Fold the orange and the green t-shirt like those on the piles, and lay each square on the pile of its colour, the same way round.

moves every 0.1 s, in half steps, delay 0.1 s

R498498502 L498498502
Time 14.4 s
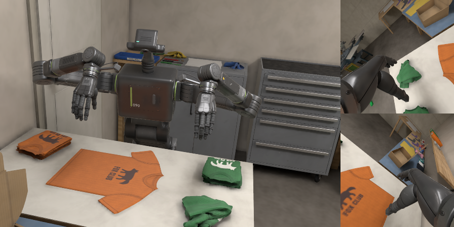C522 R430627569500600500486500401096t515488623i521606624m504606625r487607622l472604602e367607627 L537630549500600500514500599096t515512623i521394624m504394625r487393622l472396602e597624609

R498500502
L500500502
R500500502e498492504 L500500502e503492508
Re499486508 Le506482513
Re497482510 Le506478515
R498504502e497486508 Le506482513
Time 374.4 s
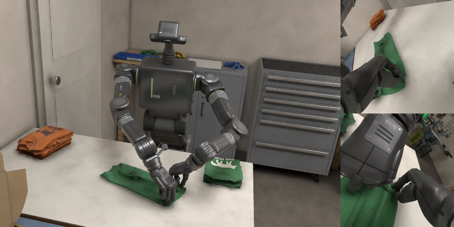C522 R511700533500600499581499441002t514534625i524551626m507551626r490540566l479539560e455641614 L523701559500600499590500456000t514464626i524450626m506447626r490460566l479461560e585657609

Rt506539481i495483491m498483489l501500497 Li494519491r500500497
R496506502r500500497 Lr500500497l501499497
Ri495484492m497482489r500500497l501501498 L500504502r500500497
R496504502i495485493r500500497l500500498 Li494519491r500500497
Rr500500497l500500498 Lr500500497l500500498
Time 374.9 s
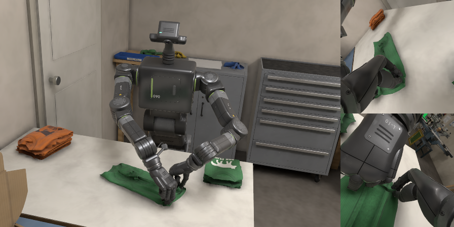C522 R511700534500600499581500441000t514537625i524550625m506552626r490540562l479540556e455641614 L524701559500600499590500456000t514463625i523450626m506449625r490460561l479460555e585657609

Ri496484492l500500498 Lt505463481m498517490l500500498
R496506502r500501497l500501498 Lt505462481r500499497l500500498
Rl500501498 Ll500499498
Rl500501498
R496504502i494486493r499501498l500501498 L500506502i493516492r499499499
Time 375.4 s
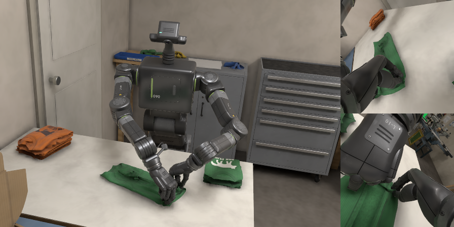C522 R511700533500600499581499441000t514537625i525549625m507552626r490541558l479541553e455641614 L524701559500600499590500456000t513463625i525452625m506449625r490459557l479459552e585657609

Ll500499499
Rr499501499 Lr500499499
Rr500502499 L500504502r500499499
Lr500498499
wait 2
R495494505500500498500 L498494502500500498500
R493482505498500496500 L498482502500500496500
R487466508497500494500 L496464502499500494500
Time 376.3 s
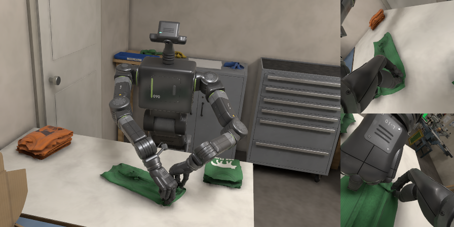C522 R511700534500600499581499441000t514537625i526548625m507552626r490543556l478542551e454641614 L524701559500600499590499456000t513463625i525453625m506449625r490457556l478458551e585657609

R485452510495500491500 L493450505497500494500
R482444514495500489500 L489442509495500493500
R478444517495500489500 L487444512495500491500
R474444517492500487500 L481444512495500491500
R470448520492500487500 L476448515497500490500
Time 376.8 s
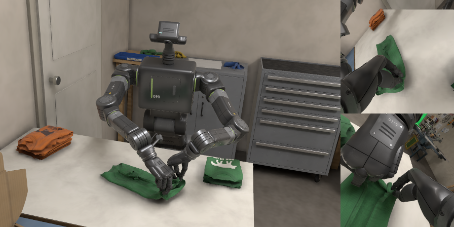C522 R508690535507600496581492441000t513538625i526547624m507552626r490543556l478542551e439639614 L522690559506600497589494456000t513463625i525453625m506449625r490457556l478458551e585652606

R470456520495500489500e443490511 L470454518497500492500
R474464517495500491500 L472462519497500494500
R480472515497500492500 L478472515498500496500
R485482510 L485482510498500496500
R493490507500500498500 L491490507
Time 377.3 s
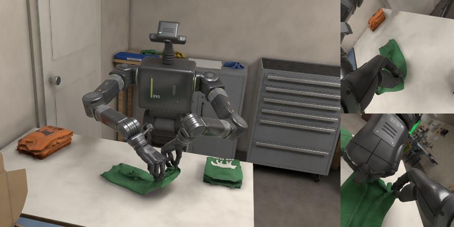C522 R501679539517598489579480442000t513538625i526547624m507552626r490543556l478542551e424637618 L516679563512599494589486456000t513463625i525453625m506449625r490457556l478458551e582648604

hold
R500498502
hold
hold
hold
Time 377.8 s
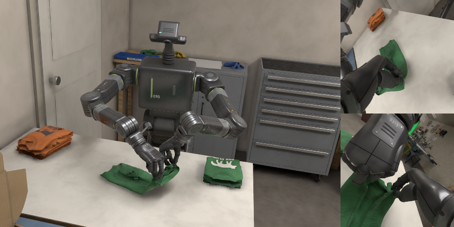C522 R500678540518598489579479442000t513538625i526547624m507552626r490543556l478542551e423637618 L515677564514599493589485456000t513463625i525453625m506449625r490457556l478458551e582648603

hold
R500498502
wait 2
R495492507498500498500 L495490505498500498500
R487482512498500496500 L487482510
R478472515495500493500 L476472515498500496500
R472466519495498491500 L470468520495498495500
R464466522495500491500 L464464522495498493500
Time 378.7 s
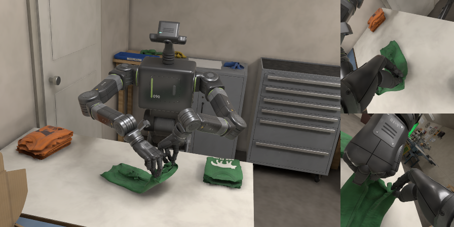C522 R498675541521597487578476443000t513538625i526547624m507552626r490543556l478542551e419637620 L513675565515599492588483456000t513463625i525453625m506449625r490457556l478458551e580646603

R459468525495500491500 L461466527495500493500
R455472528495500489500 L455472528495500493500
R455476530495500489500 L453476530493500493500
R453480530493500489500 L453480530495500493500
R451484530493500489500e450510538 L453482530495500493500e462480488
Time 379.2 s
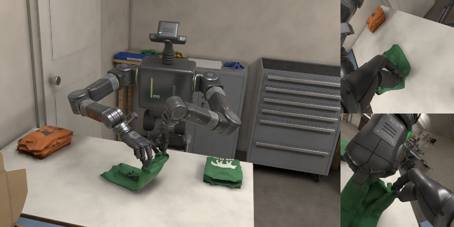C522 R488667547530594483576466444000t513538625i526547624m507552626r490543556l478542551e405638627 L502667571522597487587475458000t513463625i525453625m506449625r490457556l478458551e573643600

R451490530495500489500e453512542 L451488530495500493500
R451494530495498489500e457516544 L452494532495500493500
R453498532495498489500 L452498532495500493500e459482495
R452502532495500489500t506536482 L451502530495500493500e465474494
R451504530493500489500 L453502530495500493500e459476495
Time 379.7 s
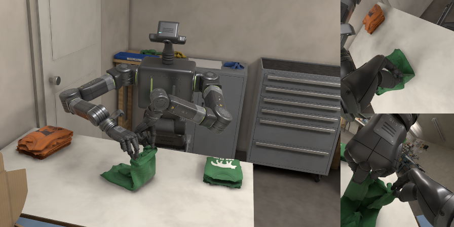C522 R475665554539589477572455447000t513538625i526547624m507552626r490543556l478542551e393642639 L490665579529594483585467459000t513463625i525453625m506449625r490457556l478458551e562638598

R453508530493500489500 L453506530495500493500e454488500
R455512530495500489500 L455512530495500493500e452496502
R455516530495500489500 L455518530495500493500
R457524527493500489500 L457522527495500493500
R461526527493500489500t506536482 L459524525495500493500
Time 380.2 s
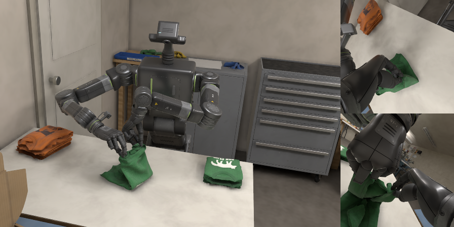C522 R463668562548583472566445449000t513538625i526547624m507552626r490543556l478542551e384649652 L477668586536591479582459461000t513463625i525453625m506449625r490457556l478458551e551635598

R463532527493500489500 L463530527495500493500
R463536525493500489500 L465536526495500493500e459496509
R466540520492498487500 L468538522495500491500e463484507
R470544520492498487500t506536482 L470540520493500491500e463480507
R478548517492500487500 L476548517493500493500e467488508
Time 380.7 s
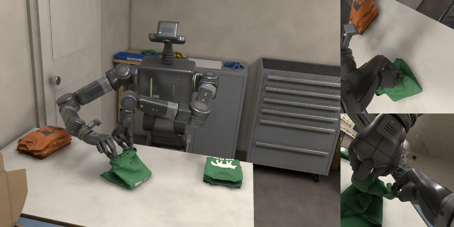C522 R452676568557575466560434454000t513539625i526547624m507552626r490543556l478542551e383659665 L467676592543587475578451463000t513463625i525453625m506449625r490457556l478458551e540634600

R484548514492500487500 L481548512493500493500e469498510
R489548509495500489500 L489546509495500493500
R493544507495500491500 L493542507497500492500
R497532504495500493500 L497530504497500494500
R500520504 L498520504
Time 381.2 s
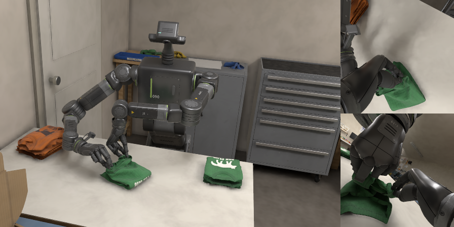C522 R448688570564567463553426458000t513539625i526547624m507552626r490543556l478542551e388670671 L463688595549582471575443465000t513463625i525453625m506449625r490457556l478458551e532634602

R502508502498500498500 L502510504498500500500
hold
L502498500
hold
hold
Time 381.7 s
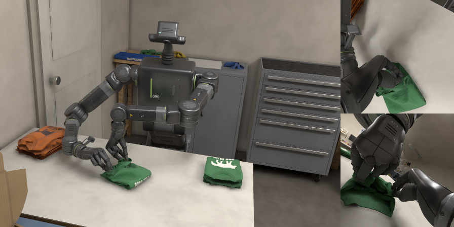C522 R448692571566564461550424459000t513539625i526547624m507552627r490543556l478542551e390673672 L462692595550581470574441466000t513463625i525453625m506449625r490457556l478458551e531636603

hold
hold
R504496500 L506498501
hold
hold
R502498502
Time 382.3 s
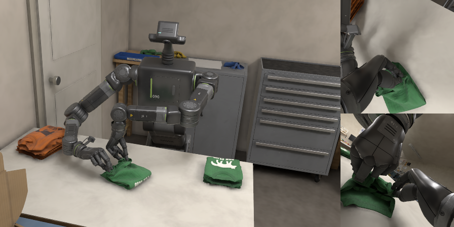C522 R448692570566564461550424459000t513539625i526547624m507552627r490543556l478542551e390673672 L462692595550581470574442466000t513463625i525453625m506449625r490457556l478458551e532636603

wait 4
Rt505531485i494490495m498485491r500500501 Lt506467485i495512495m499513493
Rt503506497i498509502m500506499r500498503l500500502 Lt503492497i501491502m500492500r500502504l501501503
Rt502473502i501534504m500528501r500499505l501498507 Lt502526501i503462503m501470502r500504505l501502507
Rt502459501i501544501m499541500r500498506l501498505 Lt503540500i502454501m502457501r500502509l500502505
Rt501456500i500535499m499535499l500499503 Lt501544499i501462498m501464500r500501506l500501503
Rt500476498i498521497m499521498r500500502l500500502 Lt500524498i498481497m500479498r500500504l500500502
